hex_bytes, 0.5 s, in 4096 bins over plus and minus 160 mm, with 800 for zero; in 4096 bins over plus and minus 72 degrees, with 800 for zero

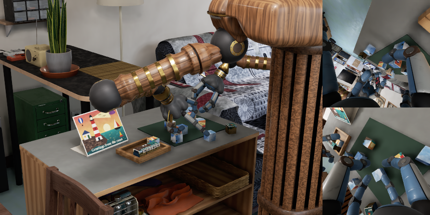R 182 753 2195, -57 76 -31, 67 65 36, 50, tips 0 -35 179, 35 0 179, 0 35 179, -35 0 179. L 121 748 1952, 51 75 42, -65 66 -37, 46, tips 0 33 163, 146 0 157, 0 -33 163, -146 0 158. Base. Camera 857, 0 33 95, 100 0 0

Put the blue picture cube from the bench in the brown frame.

B8D5F783F7F57006DABE58008008008008008008008008008008008007C4494C4B6A78E3CD4C3E800800800800800800800800800800800800800800800
